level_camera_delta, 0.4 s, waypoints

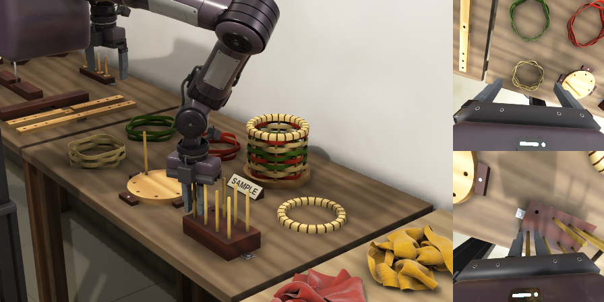R -74 756 1475, 1 100 0, 91 -1 -42, 22. L -322 584 1939, 0 100 0, 80 0 -60, 110. Base. Camera 821, 0 39 92, 100 1 0

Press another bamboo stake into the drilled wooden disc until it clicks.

R500500501500500500478 L500500500 B500500500
